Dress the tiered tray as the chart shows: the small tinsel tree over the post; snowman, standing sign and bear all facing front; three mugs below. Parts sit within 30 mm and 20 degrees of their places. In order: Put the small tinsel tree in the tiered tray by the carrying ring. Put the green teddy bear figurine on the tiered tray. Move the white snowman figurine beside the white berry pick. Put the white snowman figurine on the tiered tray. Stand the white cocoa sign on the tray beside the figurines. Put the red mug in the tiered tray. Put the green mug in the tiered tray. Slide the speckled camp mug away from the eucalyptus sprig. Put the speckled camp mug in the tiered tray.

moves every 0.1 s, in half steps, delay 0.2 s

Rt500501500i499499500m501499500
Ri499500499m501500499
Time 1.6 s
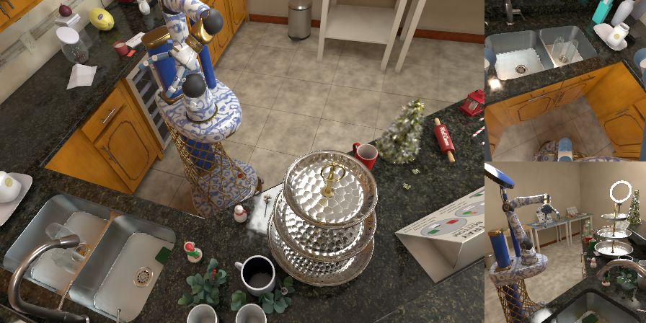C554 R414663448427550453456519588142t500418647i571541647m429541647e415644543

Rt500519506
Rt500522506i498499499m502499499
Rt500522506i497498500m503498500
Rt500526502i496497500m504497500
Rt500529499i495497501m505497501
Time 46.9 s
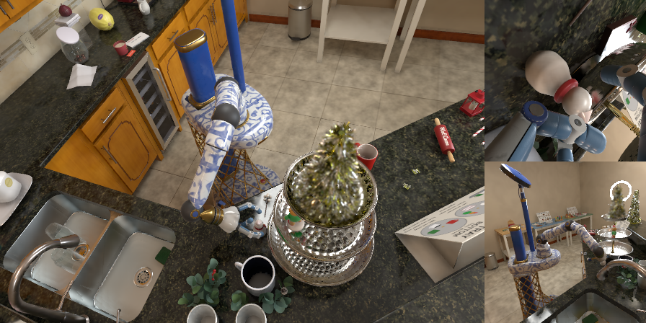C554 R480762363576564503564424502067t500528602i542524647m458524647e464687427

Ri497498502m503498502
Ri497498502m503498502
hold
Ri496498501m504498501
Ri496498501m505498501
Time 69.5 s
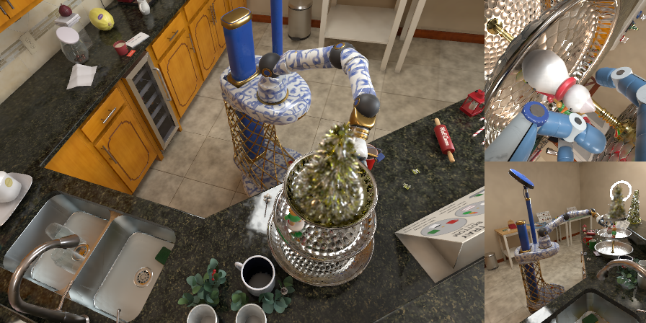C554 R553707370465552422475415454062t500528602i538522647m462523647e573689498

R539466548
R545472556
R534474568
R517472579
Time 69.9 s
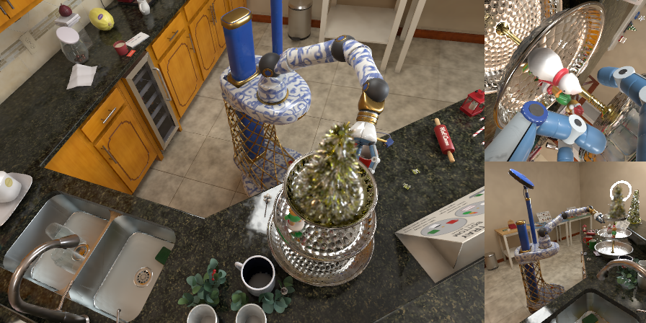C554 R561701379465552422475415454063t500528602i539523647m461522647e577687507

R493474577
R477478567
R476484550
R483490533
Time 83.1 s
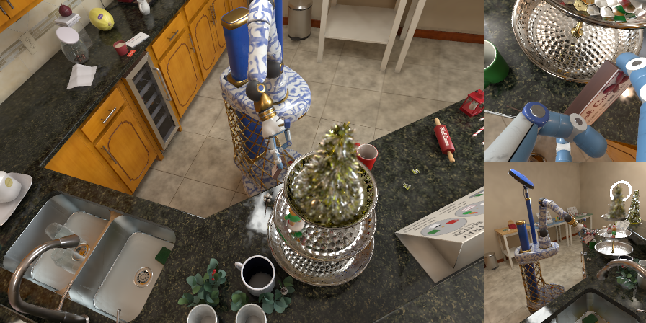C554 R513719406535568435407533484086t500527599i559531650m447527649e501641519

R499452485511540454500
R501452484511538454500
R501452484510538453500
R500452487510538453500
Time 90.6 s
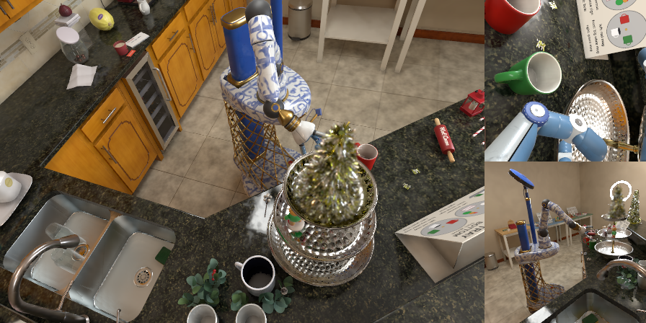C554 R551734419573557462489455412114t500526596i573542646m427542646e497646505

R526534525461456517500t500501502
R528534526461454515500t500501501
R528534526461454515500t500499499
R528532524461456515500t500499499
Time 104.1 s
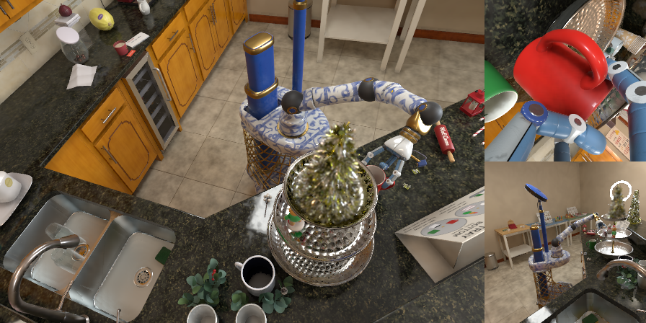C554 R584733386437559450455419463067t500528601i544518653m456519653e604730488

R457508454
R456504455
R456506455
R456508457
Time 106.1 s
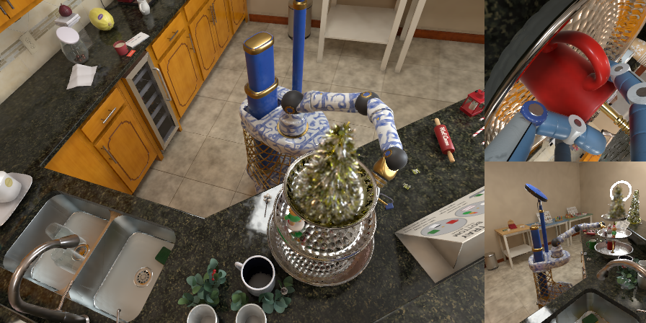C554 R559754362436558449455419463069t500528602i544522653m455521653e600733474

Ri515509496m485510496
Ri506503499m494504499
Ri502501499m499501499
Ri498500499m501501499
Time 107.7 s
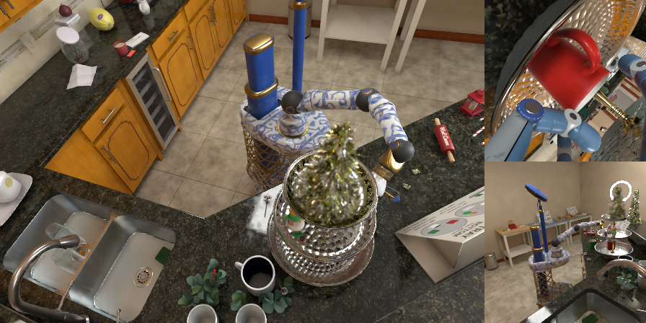C554 R567747369437558449455419463090t500523601i559533648m441533648e601730480

R539492583502490499500i501501499m500501499
R511508608500480500500
R494516623500472500500
R487522627500470500500
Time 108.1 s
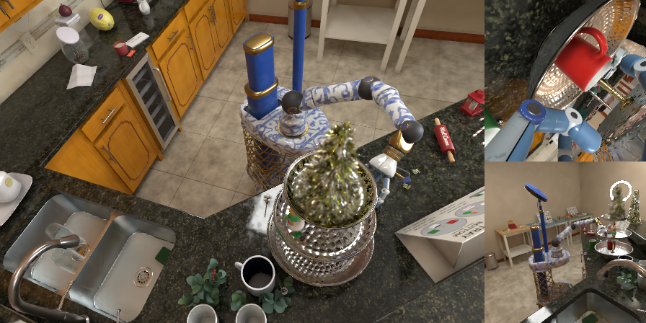C554 R575745386442559444458419459091t500522601i560534647m441534647e606727501

R484522626501470502500
R483522624501472502500e454484656
R482522613503474501500e446492638
R486520598503476501500
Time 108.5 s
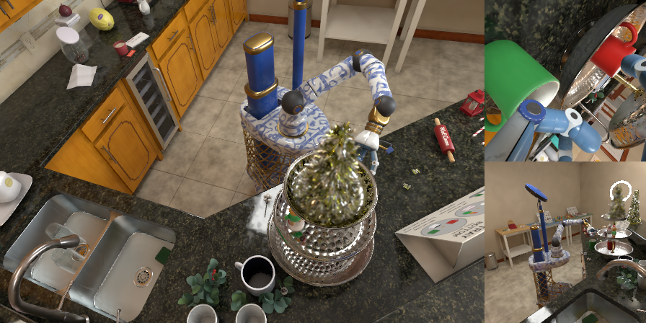C554 R573749413457558431469419451091t500523601i560534647m440535647e601722538

R489514572502484499500
R493508548500490500500
R497504521501496502500
hold
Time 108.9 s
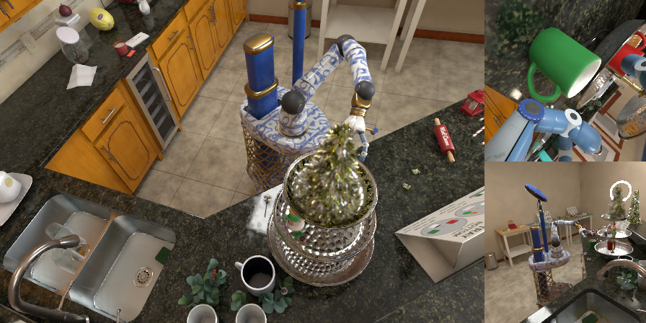C554 R571752430468558426476419447091t500523601i560534647m440535647e589721558

hold
hold
hold
R505504491500506500500
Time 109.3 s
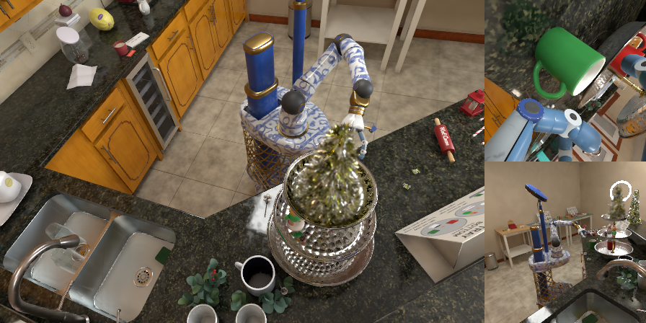C554 R571753431467559426476419446091t500522601i560534647m440535647e589721559

R509512482500514500500
R509522469500518500500
R502528459500518500500
R489532454500510500500
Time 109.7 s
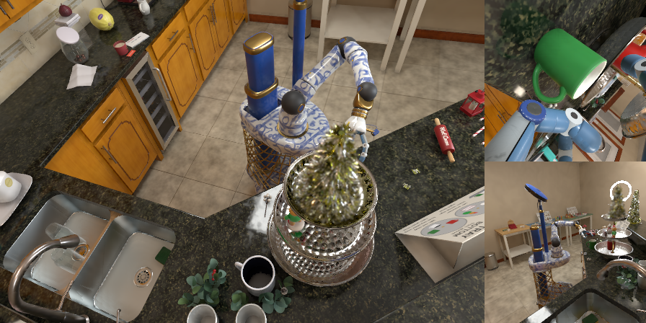C554 R573755427461559429472419449091t500523601i560534647m440535647e595725553

R480534459
R479528466
R485520474
R491512487
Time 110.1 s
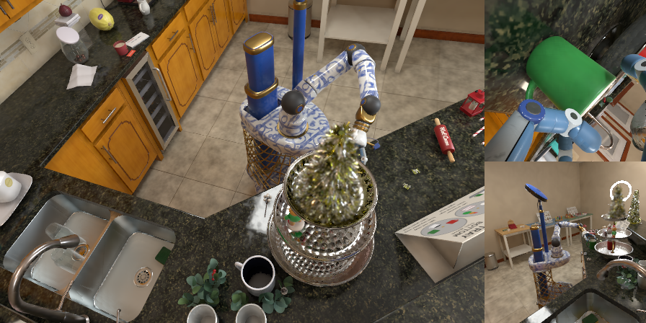C554 R569762418457559431469419450091t500523601i560534647m440535647e600725543

hold
hold
hold
Ri492496501m508495501
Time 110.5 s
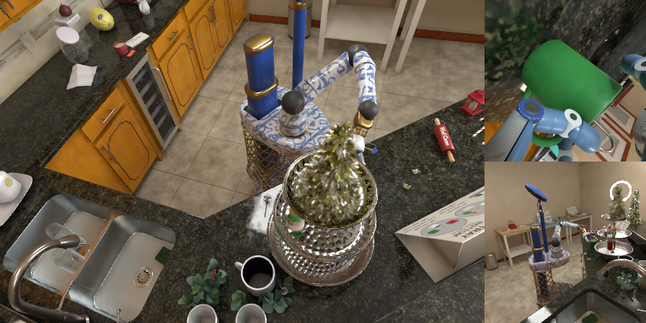C554 R568764416458558431470419450091t500523601i560534647m440535647e601724541

Ri485492502m515491502
hold
Ri489494502m511494502
Ri490494502m510494502
Ri490494502m509495502
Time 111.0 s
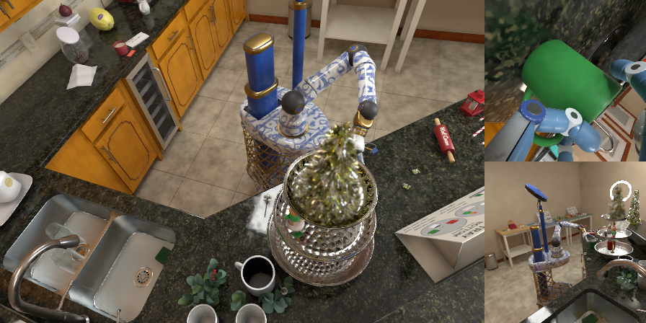C554 R568764416458558431470419450072t500522601i547527648m453527648e601724541

Ri490494501m510494501
Ri488494500m511494500
Ri489495500m511495500
hold
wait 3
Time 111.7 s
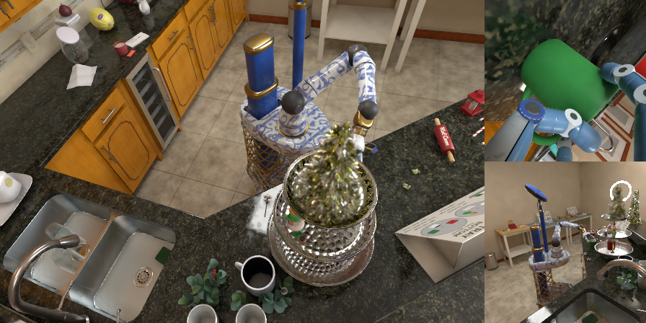C554 R568763416458558431470419450067t500523601i543524651m454525650e601724541

R500502500502502499500e485468496
Re468438494
R499502498e460430491
Re458434487
Re457436485
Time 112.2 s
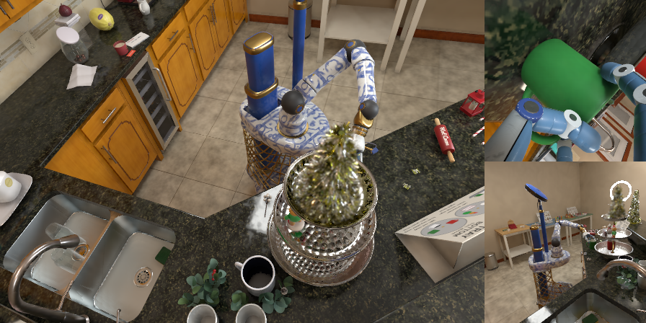C554 R568763416457559431469419450067t500523601i543524651m454525650e595714540

Re455440482
Re454442478
R499502498500500500500e452446475
Re453448472
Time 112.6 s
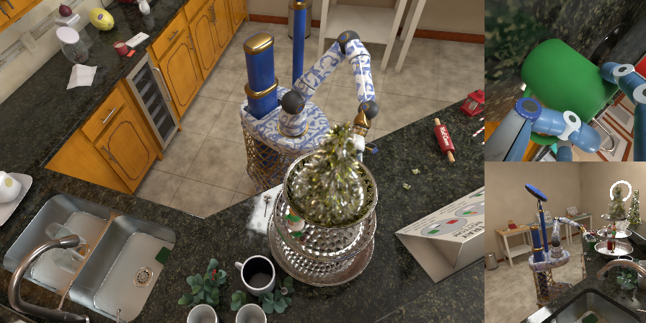C554 R568764417457559431469419450067t500523601i543524651m454525650e586702537

Re447448466
Re443448461
R499500498e440450456
Re437454449
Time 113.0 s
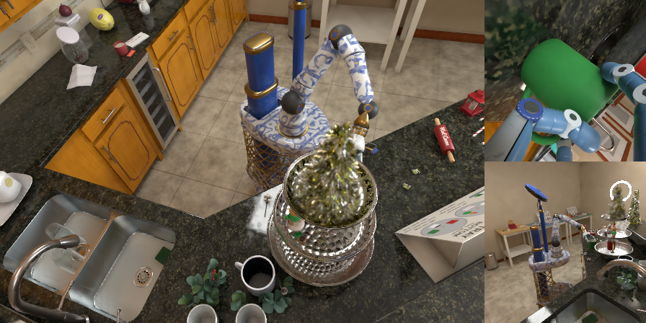C554 R568764417457559431469419450066t500523601i543524651m454524650e574691530

Re433458441
Re434464439
R499498498e440472445
R499480498e443478461
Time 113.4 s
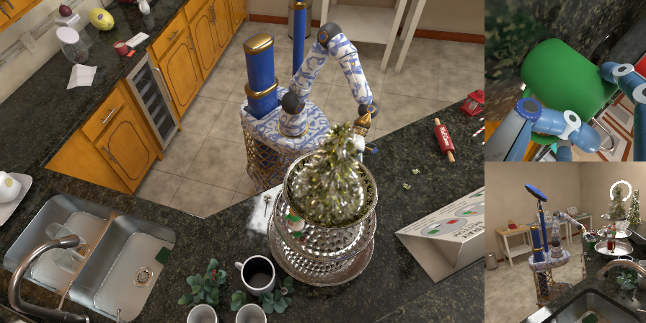C554 R568764417457559431469419450066t500523601i543523651m455524650e561682518

R496458497500496500500e434480475
R488440499500484500500e374474453
R474436497500472500500e306486415
R458450492500456500500e269520402
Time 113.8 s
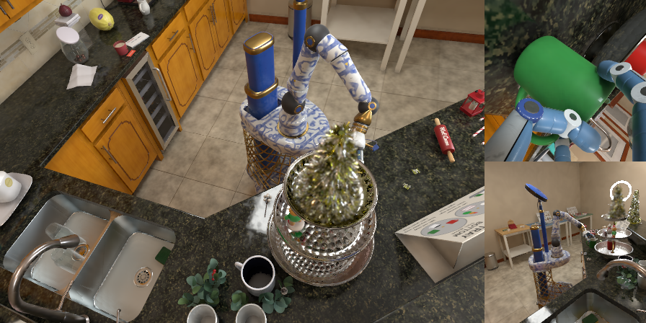C554 R567754417463560429473420447064t500523601i543520651m455521651e541677509

R451466491498444501500e267558425
R446470495496438500500e279588464
R447474497498436501500e301612493
R447476497498436501500e328628518
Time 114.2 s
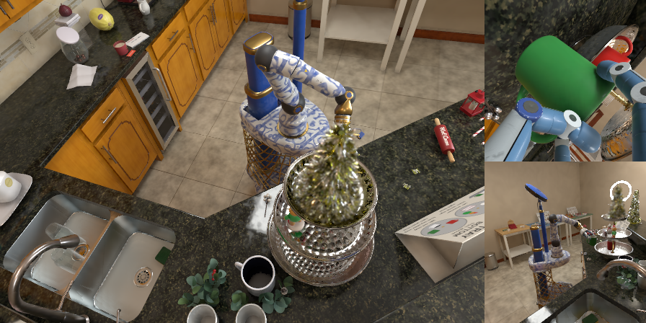C554 R558747415493560420494420441064t500523601i543520651m455521651e490688494

R445480498498436501500e357636535
R447480501498436501500
R448482503500436500500
R448486503500436500500
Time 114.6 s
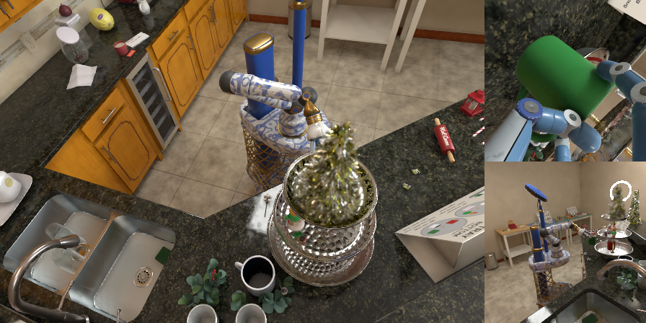C554 R548742415531559426523419446064t500522601i543520651m455521651e458718499

R450488502500434500500
R451488504500434500500e484620450
R450490507501434502500e499590447
R451492509501434502500e507542459
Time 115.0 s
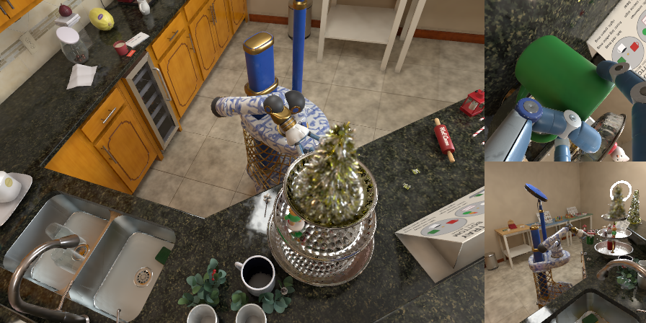C554 R537739417563558449545419464064t500523601i543520651m455521651e448748494

R453490508501434502500e510502466
R454490507501436502500e514478464
R457490508501438502500e518458464
R463492507501446502500e519448471
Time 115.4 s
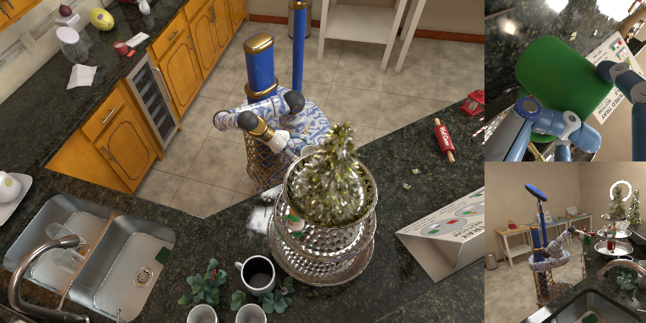C554 R526737420581558489558419493064t500522601i543520651m455521651e450753486

R471492505501458502500e518452473
R481492503501470502500e516460479
R488494504501480502500e513470485
R495494503501490502500
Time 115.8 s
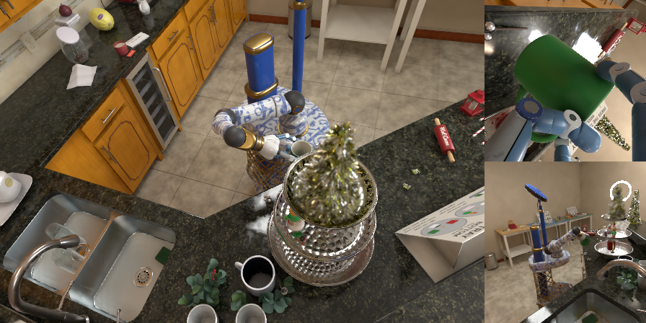C554 R520736421581558511557419509064t500523601i543520651m455520651e453744481

hold
hold
hold
hold
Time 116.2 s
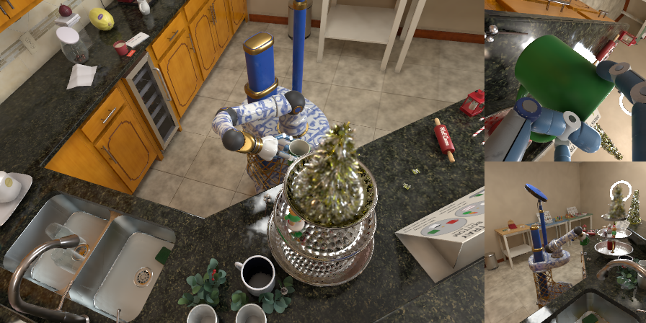C554 R519736422580559514558419511064t500523601i543520651m455521651e454743480

hold
R503498501
hold
hold
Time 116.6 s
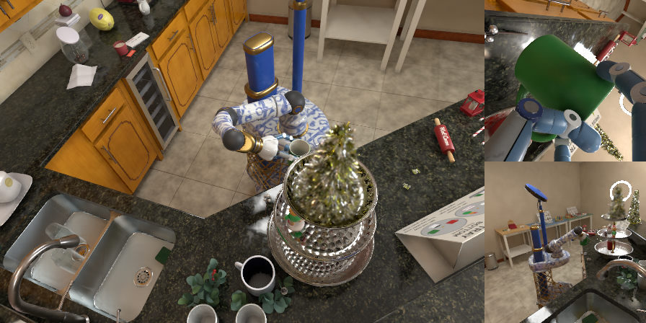C554 R519736422580559514558419511064t500523601i543520651m455520651e454742480

hold
hold
B500499500
B499495500
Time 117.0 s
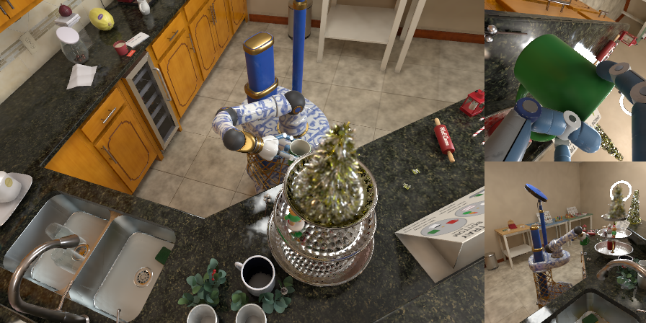C554 R519736422580559514558419511064t500523601i543520651m455520651e454742480

B498490500
B496485500
B495480500
B493476500
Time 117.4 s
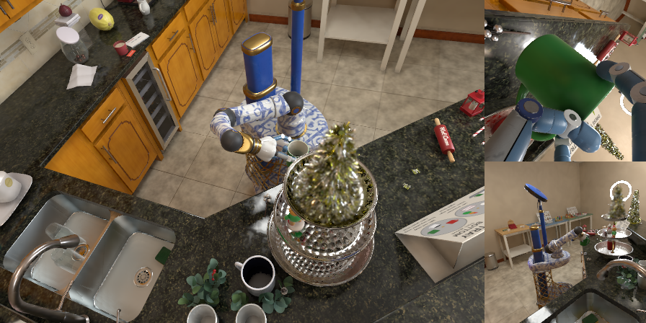C554 R516736420580559514558419511064t500523601i543520651m455520651e450742478

B492472500
B491467500
B491464500
B490461500
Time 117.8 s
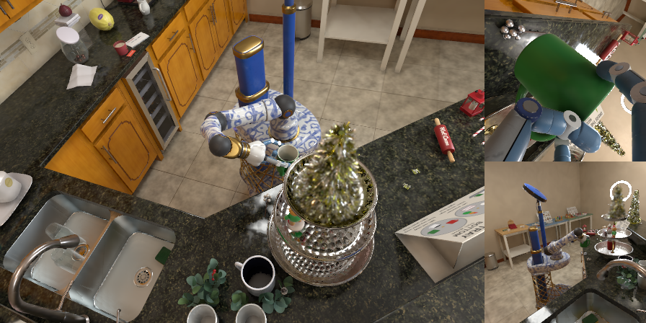C554 R504736415580559514558419511064t500523601i543520651m455520651e439742473

B489460500
B489458500
B489457500
B489456500
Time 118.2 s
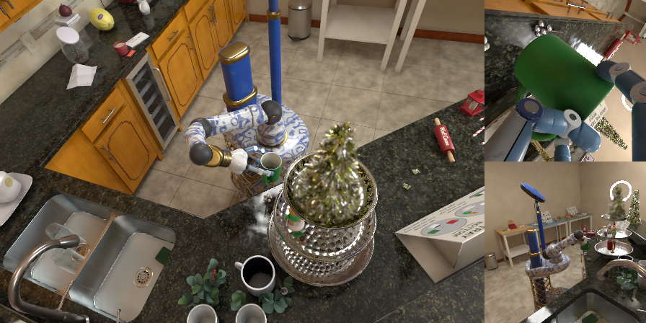C554 R487736407580559514558419511064t500523601i543520651m455520651e422742465

B489457500
B489458501
B489460501
B490462500
